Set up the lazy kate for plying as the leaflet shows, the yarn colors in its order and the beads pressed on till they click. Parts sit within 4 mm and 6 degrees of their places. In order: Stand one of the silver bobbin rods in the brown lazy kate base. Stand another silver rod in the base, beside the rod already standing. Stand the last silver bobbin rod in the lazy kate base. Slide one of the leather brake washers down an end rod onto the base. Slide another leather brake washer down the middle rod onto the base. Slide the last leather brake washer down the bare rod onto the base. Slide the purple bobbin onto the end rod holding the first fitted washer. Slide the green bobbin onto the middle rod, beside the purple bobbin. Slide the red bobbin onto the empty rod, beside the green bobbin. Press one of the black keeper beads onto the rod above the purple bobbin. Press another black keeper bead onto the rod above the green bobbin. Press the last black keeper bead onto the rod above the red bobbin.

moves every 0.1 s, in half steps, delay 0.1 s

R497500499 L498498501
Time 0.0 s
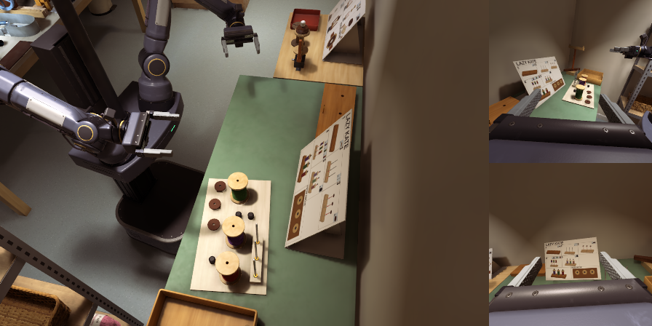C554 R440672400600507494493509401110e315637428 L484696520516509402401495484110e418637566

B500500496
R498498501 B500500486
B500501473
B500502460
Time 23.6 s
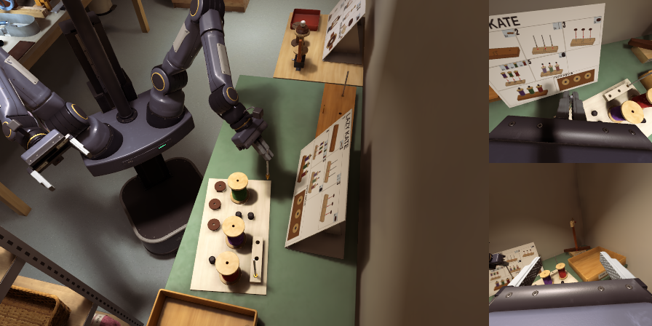C554 R375672372578507438438509422110e288637467 L506713411557573462444500417005e459641503

L546496609500484500500
L551494604500486500500
L556494602500486500500
L562496600500484500500
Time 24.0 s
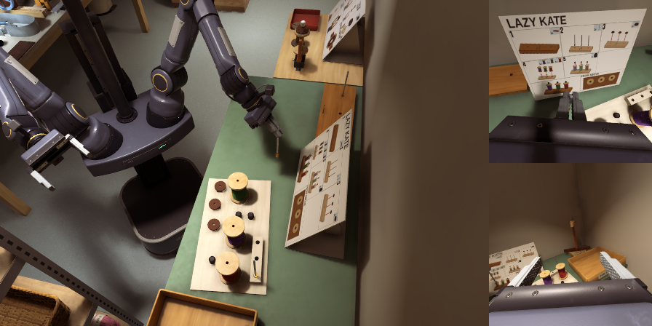C554 R375672372578507438437509422110e288637467 L516712434560573468453500412005e451636516

L566498596502484499500
L572500593502484499500
L574500589500484500500
L579500585500484500500
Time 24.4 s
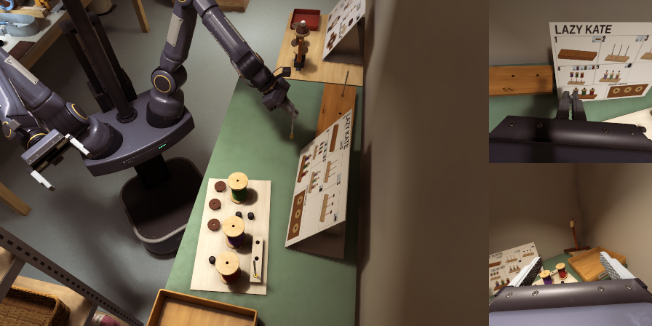C554 R375672372578507438437509422110e288637467 L531713455564573476464500407005e446635521

L582500578500486500500
L585502576500486500500e532518508
L587502575499486498500e540522510
L586504574501486497500
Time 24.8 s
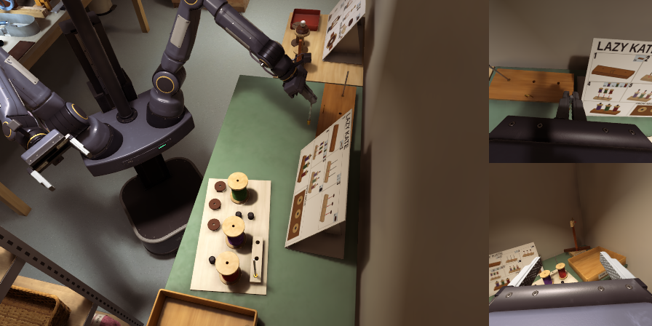C554 R375672372578507438437509422110e288637467 L550713472565574483474500403005e451637522

L585504572501488497500
L588510573500488500500
L585514572500488500500
L583524568499490498500
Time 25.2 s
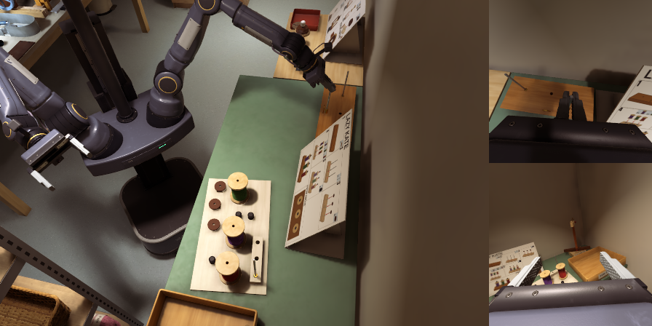C554 R375672372578507438437509422110e288636467 L569716488567574489483500401005e461644524

L577534565501492497500
L559546550502494499500
L539550533500494500500
L519540517
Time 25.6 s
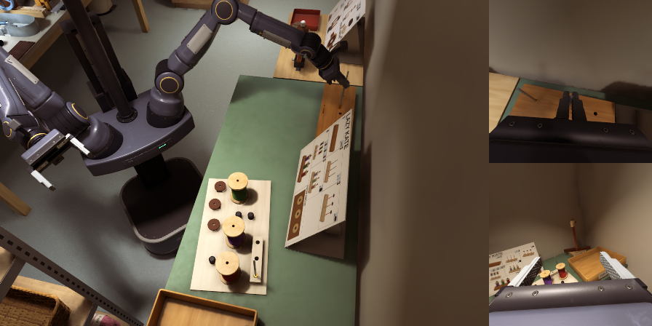C554 R375672372578507438437509422110e288636467 L583723499567573492488500401005e473655527

L504528507
L498512501
hold
hold
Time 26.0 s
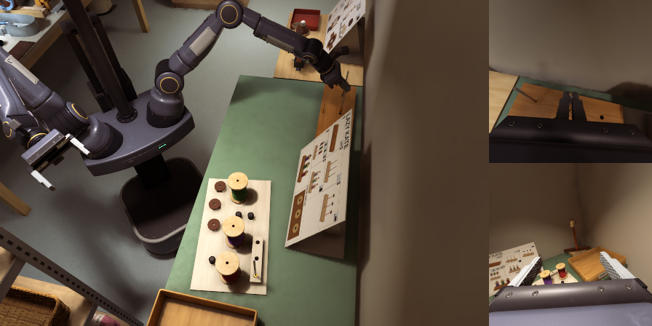C554 R375672372578507438437509422110e288636467 L586730502568573493490500400005e476659527

hold
hold
hold
L496496497
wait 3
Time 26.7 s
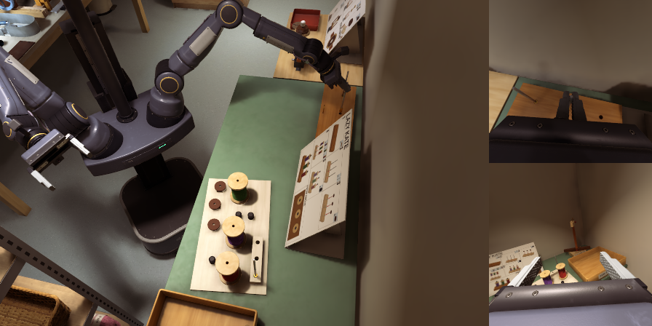C554 R375672372578507438437509422110e288636467 L586730501568573493490500401005e476658526

L498504501
L497512499
L497518499
L497518499
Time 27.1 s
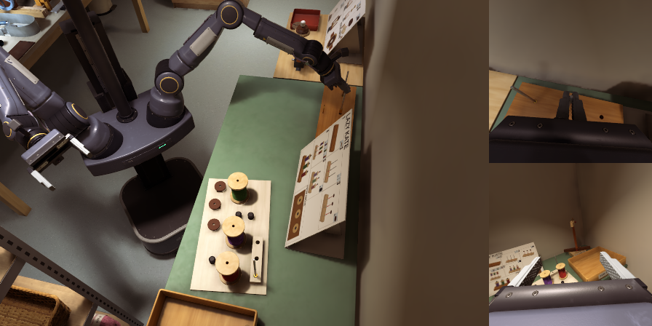C554 R375672372578507438437509422110e288636467 L586732501568573493490500401005e476659526

L496510502
hold
hold
hold
L497506499
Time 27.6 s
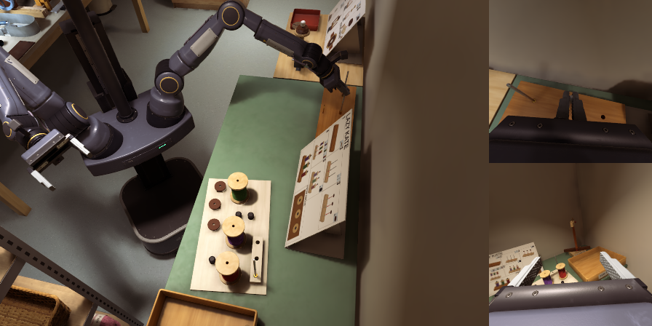C554 R375672372578507438437509422110e288636467 L586734501568573493490500401005e477660526

L497516499
L497518499
L498512501
L498508501
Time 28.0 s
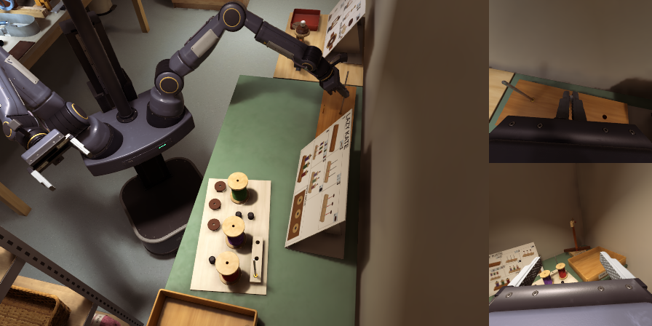C554 R375672372578507438437509422110e288636467 L586737501568573493490500400005e478661526

L498504501500500500526
hold
hold
hold
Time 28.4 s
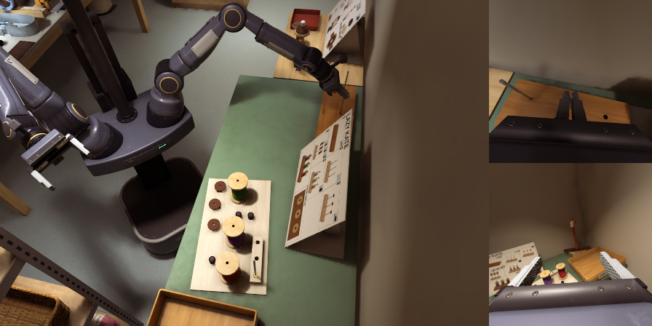C554 R375672372578507438437509422110e288636467 L586738501568573493490500401005e478661526

hold
hold
L494494501
L482484501
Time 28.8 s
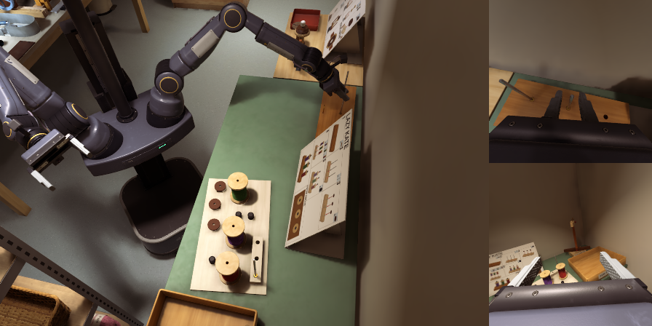C554 R375672372578507438437509422110e288636467 L586738501568573493490500401031e478661526

L468468499
L448452488499504498500
L431440474499508498500
L422442454500510500500
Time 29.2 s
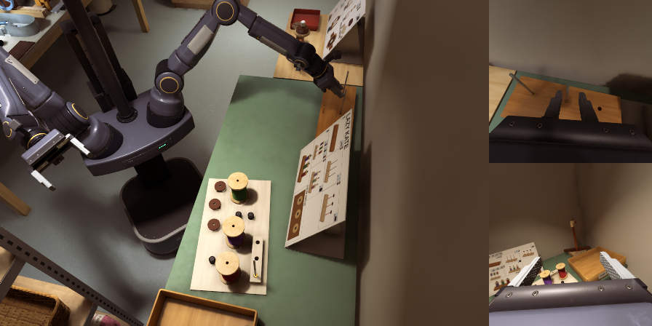C554 R376672372578507438437509422110e288636467 L578731499568573492488500401031e473655526

L420452434500510500500
L423464419500512500500
L429472413500514500500
L435480410500516500500
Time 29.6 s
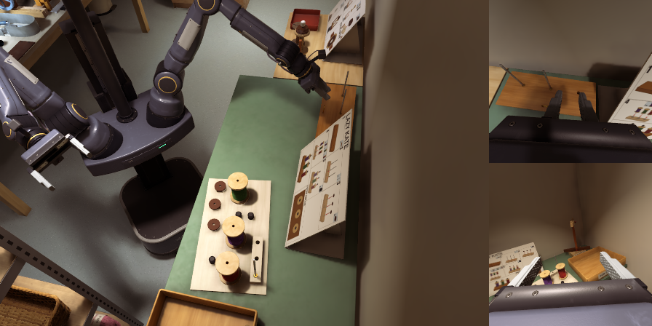C554 R375672372578507438437509423110e288636467 L561722485568572486480500402031e460643523

L437484407498516501500
L439486401498516501500
L441490400500516500500
L442494399499518498500
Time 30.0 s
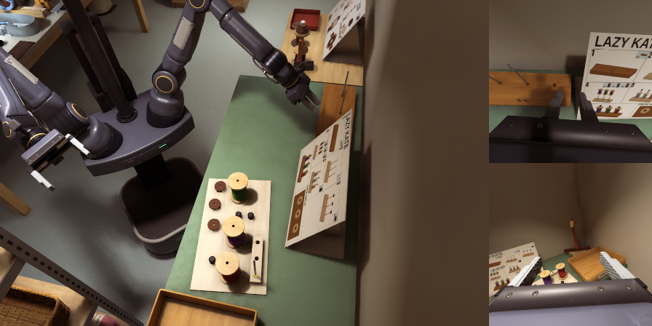C554 R375672372578507438437509423110e288636467 L548718464565572478468500405031e456639520

L445496400499518498500
L446498397500518500500
L445500396498518501500
L448500398497518499500
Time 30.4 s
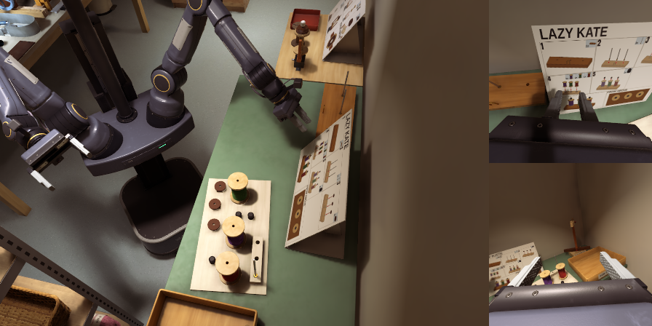C554 R375672372578507438437509423110e288636467 L537718442562572470456500410031e457639515

L449500400499518498500
L448500398499520498500
L450500397499520498500
L448502396499518498500
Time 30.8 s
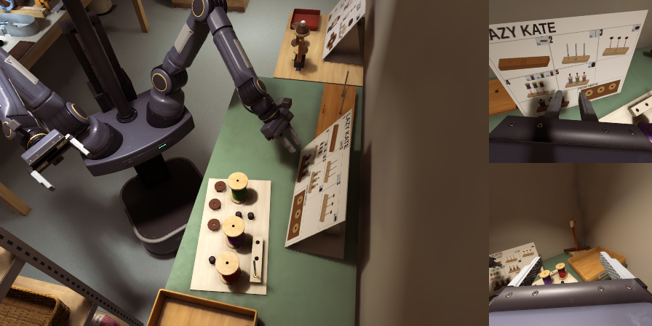C554 R375672372578507438437509423110e288636467 L526718419558571460444500417031e461642507

L448500396499518498500
L448500398498518501500
L448500398498518501500
L449500400499518498500
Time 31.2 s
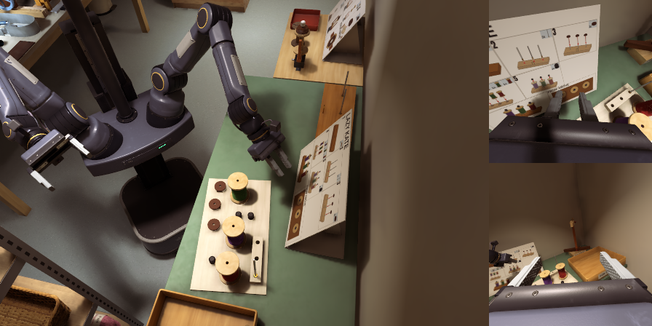C554 R375672372578507438437509423110e288636467 L515719397552571453434499425031e465646495

L447500399499518498500
L447500399499516498500
L448500398499516498500
L449500400497516499500
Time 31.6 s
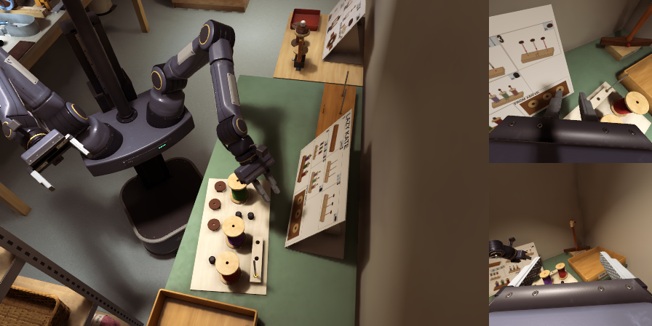C554 R375672372578507438437509423110e288637467 L504720374547570447425500434031e467653481

L449502400497514499500
L449502400499512498500
L449502400499512498500
L457508410499510498500
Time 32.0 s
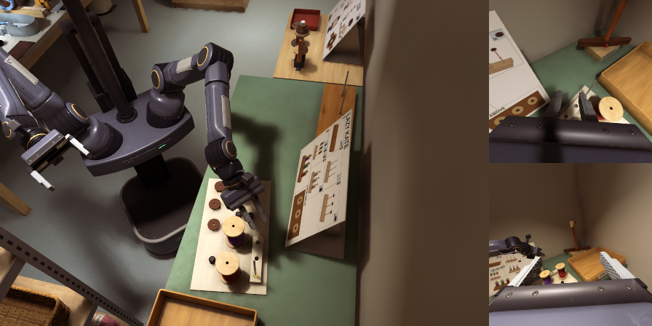C554 R375672372578507438437509423110e288637467 L494720352541570442418500442031e465662465

L468514426498506501500
L482518446498506501500
L495518471
L500510488
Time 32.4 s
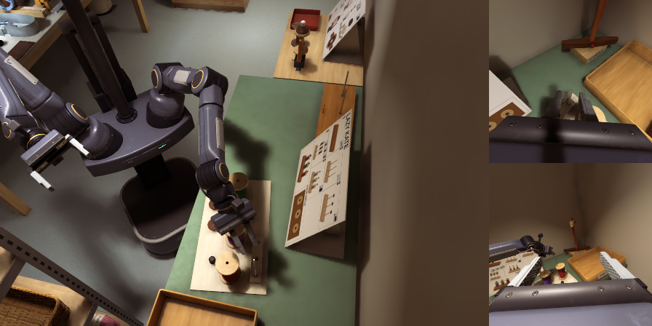C554 R375672372578507438437509423110e288637467 L488724337538570440416500447031e460673451

hold
hold
hold
L500498504
hold
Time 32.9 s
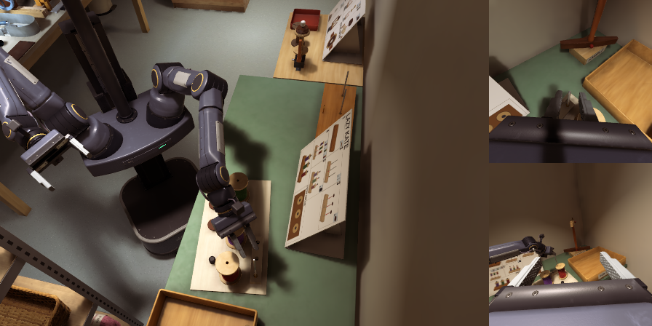C554 R375672372578507438437509422110e288637467 L488725336538570439415500447031e460675449

L502506499
L505520493
L510538485
L514550481
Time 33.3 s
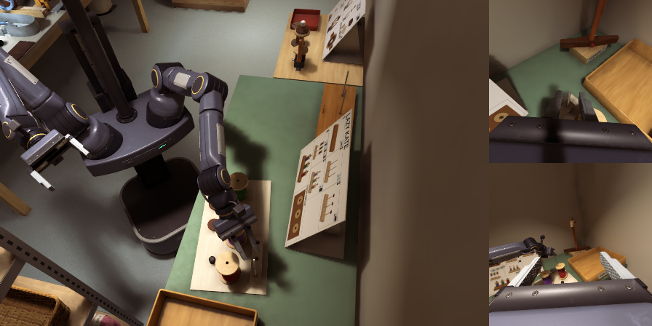C554 R375672372578507438437509422110e288637467 L489728335538570439415500447031e460676449

L514550481
L511536487
L506520494
L502508499
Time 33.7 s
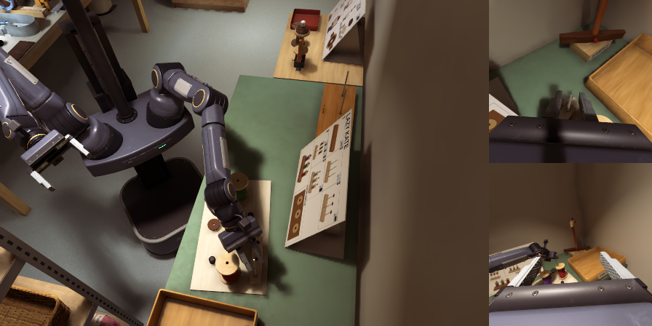C554 R375672372578507438437509423110e288637467 L492738331538570439415500447031e459685444

L500504500
hold
hold
L499496503500500500469
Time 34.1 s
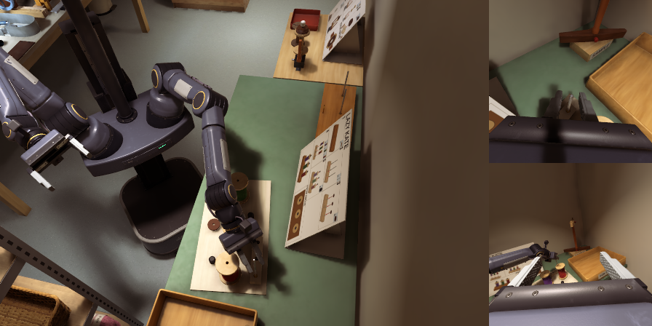C554 R375672372578507438437509422110e288637467 L492739330538570439415500447031e459687443

hold
hold
hold
hold
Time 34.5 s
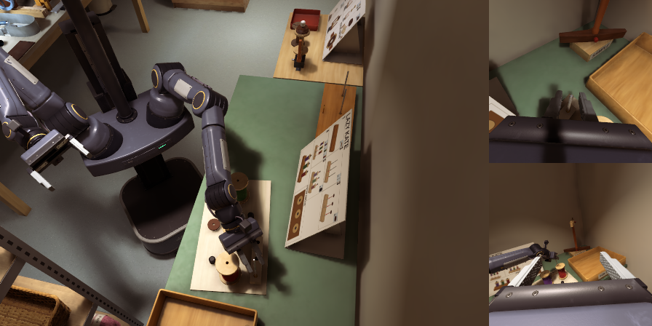C554 R375672372578507438437509422110e288637467 L492739331538570439415500447025e459686443

hold
hold
hold
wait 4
L500500504
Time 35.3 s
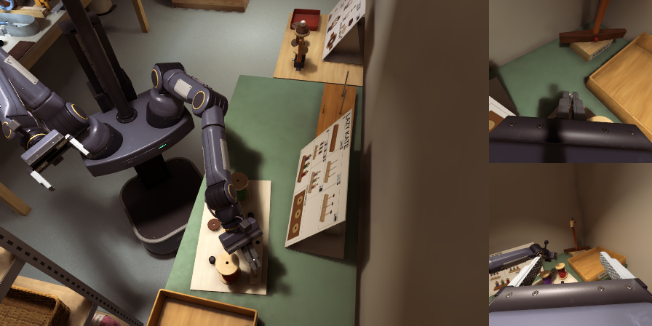C554 R375672372578507438437509422110e288637467 L492739331538570439415500447005e459686443

hold
hold
hold
L500484504
L500462504
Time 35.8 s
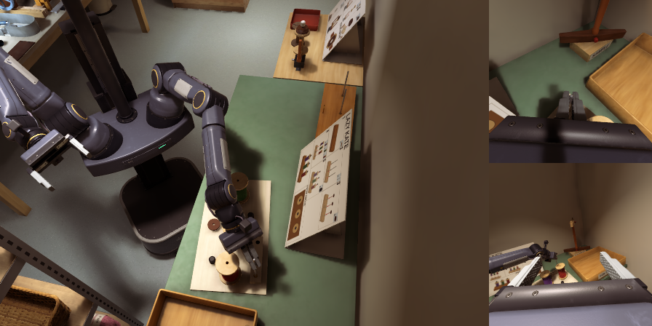C554 R375672372578507438437509422110e288637467 L492739331538569439415500447005e459686443

L499428503
L499406507499498498500
L501392515499496498500
L506394527500494500500
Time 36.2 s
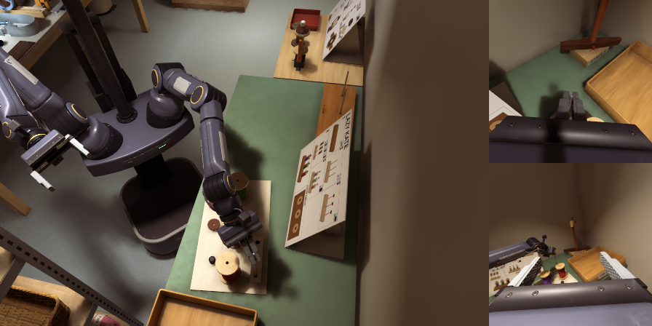C554 R375672372578507438437509422110e288637468 L492726331539569439416500446005e458681445

L508400544500492500500
L510408563500490500500
L513420582500490500500
L514434593500490500500
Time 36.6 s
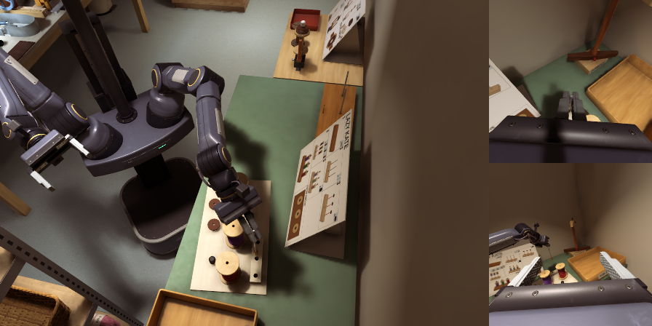C554 R375672372578507438437509422110e288637467 L494705340542569442419501441005e458669452

L517452600501488502500
L518462607501488502500
L519474608500488500500
L519480613500488500500
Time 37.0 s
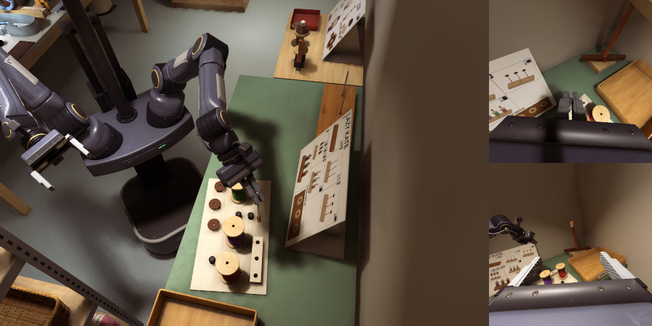C554 R375672372578507438438509422110e288637467 L497693361547569445424500435005e462654471

L522486614501486502500
L522488611501486502500
L527492611500486500500
L531492611500486500500
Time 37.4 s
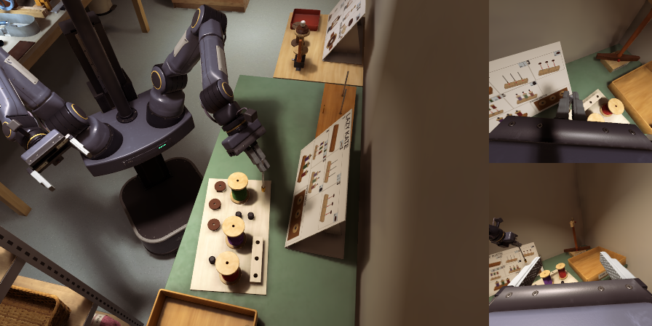C554 R375672372578507438438509422110e288636467 L501690384552569450431500428005e461644491

L537494608501486502500
L542494605500486500500
L548494604502486499500
L553494601502484499500
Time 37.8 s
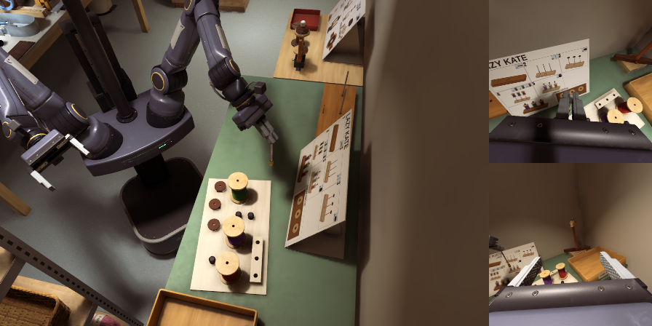C554 R375672372578507438438509422110e288636467 L508689405556569455438500422005e454638509

L560494597500484500500
L567496593500486500500
L573498590500486500500
L576498584500484500500
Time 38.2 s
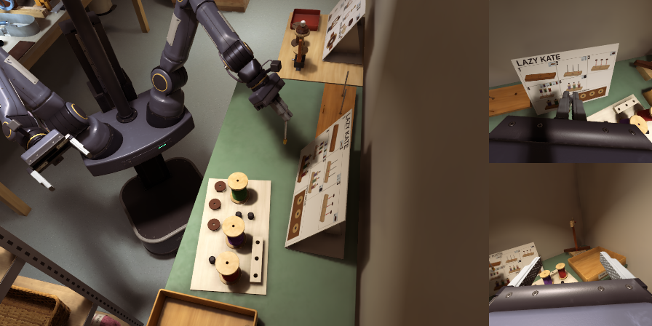C554 R375672372578507438437509422110e288636467 L522688429561569462448500415005e448635518

L583498580500484500500
L584502575500486500500
L588504573500486500500
L590506567502486499500
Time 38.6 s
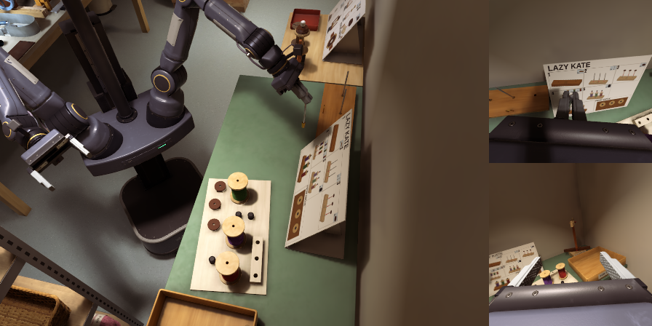C554 R375672372578507438437509422110e288636467 L540688446565570469457500410005e448635520

L589516565502488499500
L586526565499488498500
L581538560499488498500
L577550558499488498500
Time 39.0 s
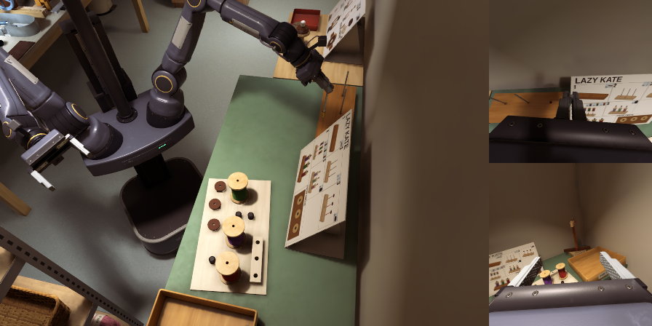C554 R375672372578507438437509422110e288636467 L559692460567570476466500406005e456639519

L567568552500488500500
L555580543500490500500
L541592532500492500500
L527592524501492497500
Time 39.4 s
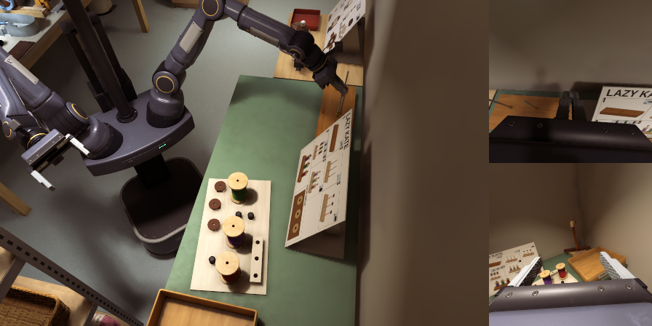C554 R375672372578507438437509422110e288636467 L574706471569570481474500403005e467647518

L515588515499492498500
L506568506500496500500
L499548503
L498530501500498500500
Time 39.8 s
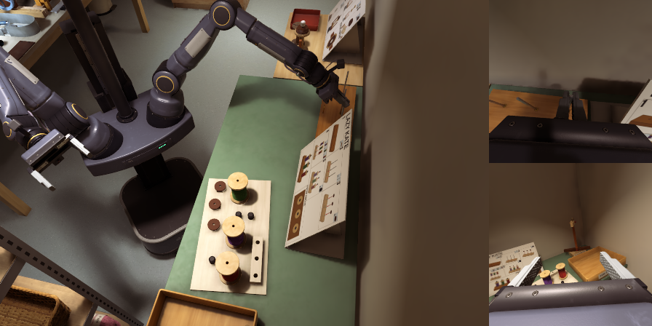C554 R375672372578507438437509422110e288636467 L579725475570569485479500402005e473653515

L496512502
L496502502
hold
hold
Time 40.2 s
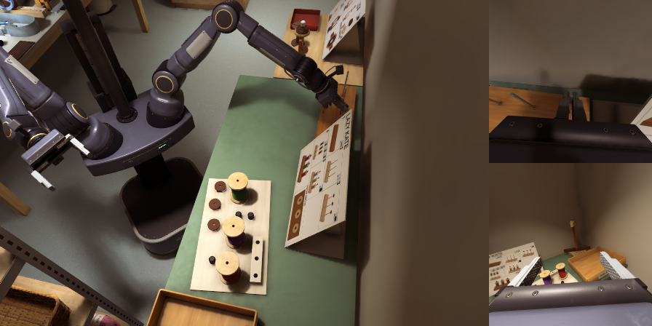C554 R375672372578507438437509422110e288636467 L579730475570570485480500402005e474654514

hold
hold
L497496499
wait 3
L498502501
L497510499
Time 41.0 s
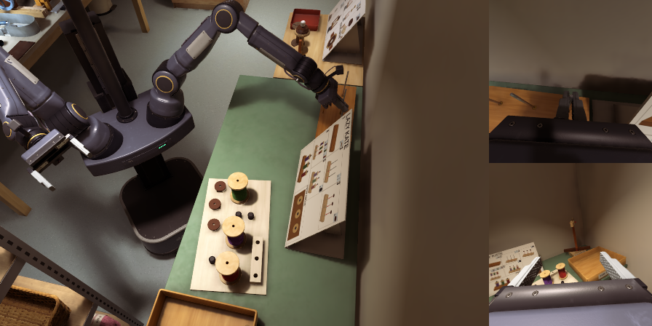C554 R375672372578507438437509422110e288636467 L579729475570570485480500402005e474654514

L497516499
L498518501
L498512501
hold
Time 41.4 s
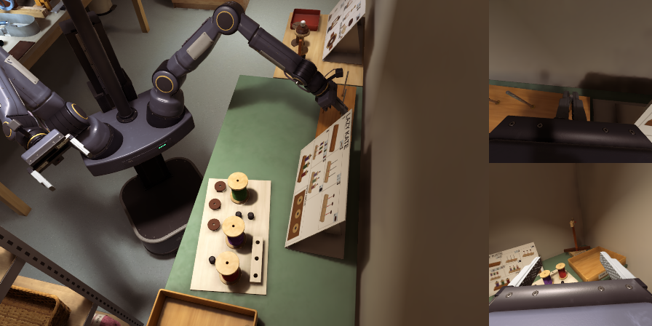C554 R375672372578507438437509422110e288636467 L579733474570570485480500402005e475655513

hold
hold
L496506502
L498514501
L498516501
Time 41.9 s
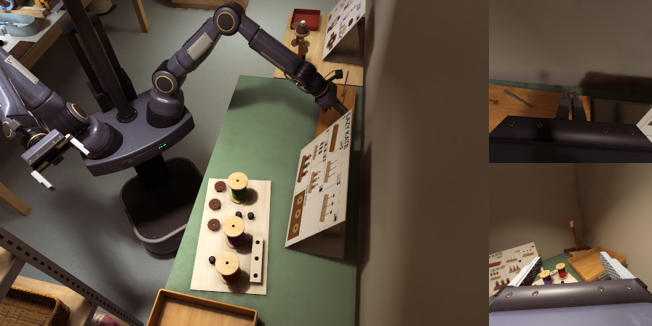C554 R375672372578507438437509422110e288636467 L579734474570570485480500402005e475655512

L498514501
L498508501
L498504501500500500525
hold
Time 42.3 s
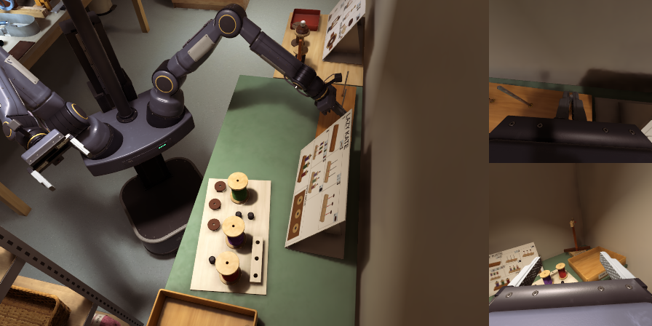C554 R375672372578507438437509422110e288636467 L579738474570570485480500402005e477657511

hold
hold
hold
hold
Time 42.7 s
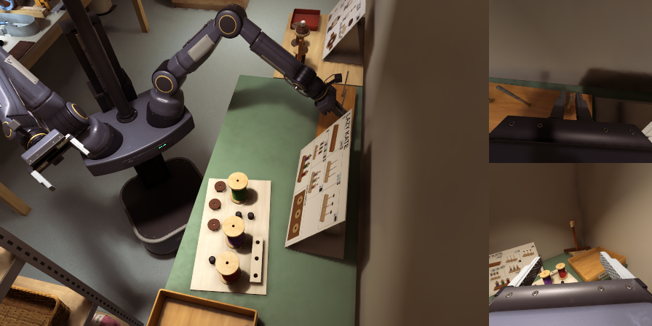C554 R375672372578507438437509422110e288636467 L579738474570570485480500402025e477657511

hold
hold
L496494500
L483482502
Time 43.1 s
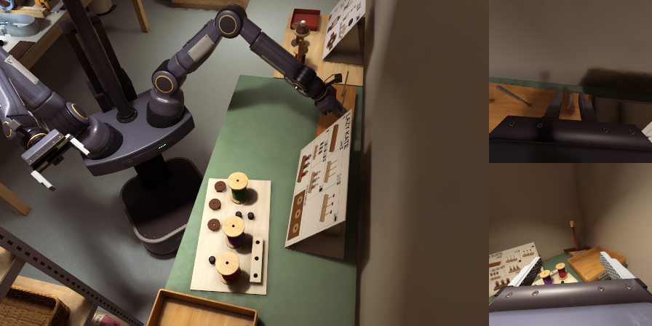C554 R375672372578507438437509422110e288636467 L579738474570570485480500402030e477657511

L466468505500502500500
L441450505500504500500
L419440499500506500500
L404438487500508500500
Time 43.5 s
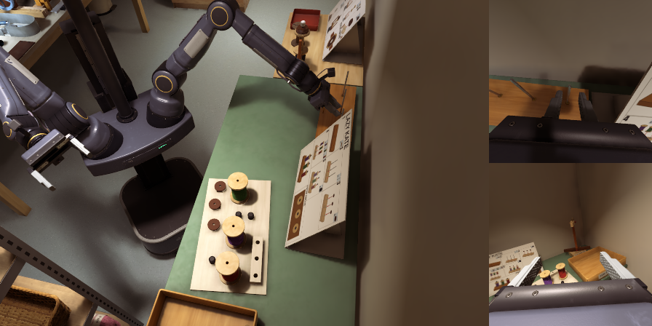C554 R376672372578507438437509422110e288636467 L570730475570570484478500403030e471650513

L399448474501508502500
L399460462501510502500
L398470451501510502500
L397476442501512502500
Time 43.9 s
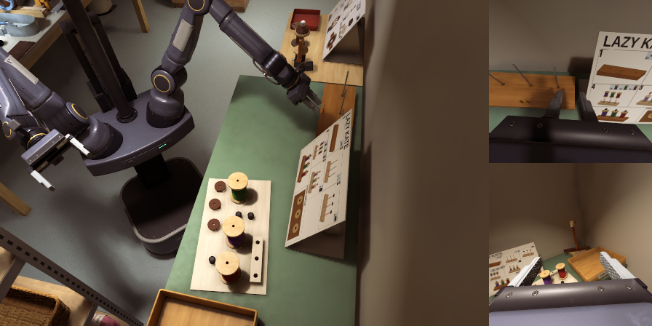C554 R375672372578507438437509423110e288636467 L549720468569570479471500404030e455638516

L402484438502512504530
L403492432502512504500
L406498429501512502500
L407502426501514502500
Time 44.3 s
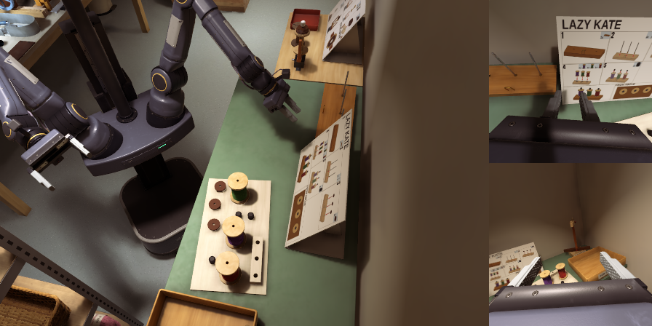C554 R375672372578507438437509423110e288636467 L528717454566571474463501407041e446634518

L410504424499514503500
L411508421499514503500
L413512420501514502500
L414516419502514504500
